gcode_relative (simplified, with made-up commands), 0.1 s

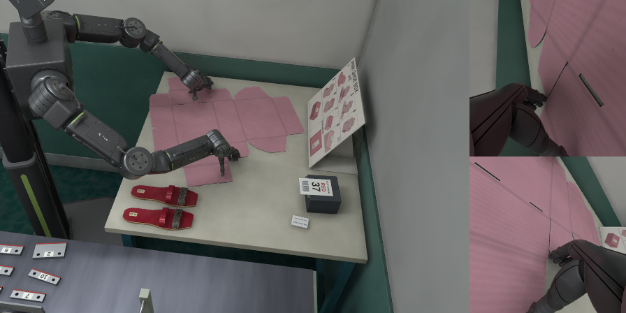R 624 -237 816, 10 -22 -97, 58 81 -12, 81, tips 13 -10 103, 17 89 104, 2 90 105, -11 90 102, -24 88 86. L 640 262 814, -17 59 -79, -98 -21 5, 81, tips 13 10 103, 18 -90 104, 3 -90 105, -11 -90 102, -24 -88 86. Base. Camera 248 -1333 2045, 24 66 -71, 95 -29 6

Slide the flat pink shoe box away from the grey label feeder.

T1 G91 G1 X-13.5 Y6.0 Z0.0
T2 G91 G1 X-13.4 Y5.3 Z0.2
M100 (base) 0.2 -0.3 0.0
